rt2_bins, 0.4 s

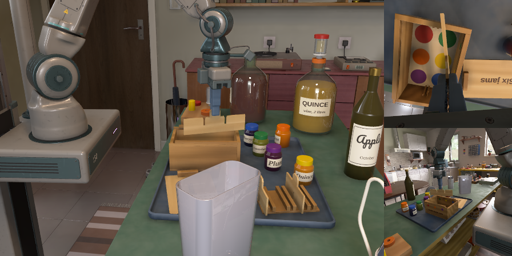R 481 13 173, -1 0 -100, 29 -96 0, 2. Camera 478 -916 466, -6 94 -35, 100 6 -1

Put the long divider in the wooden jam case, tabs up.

0 108 151 126 128 127 80 255
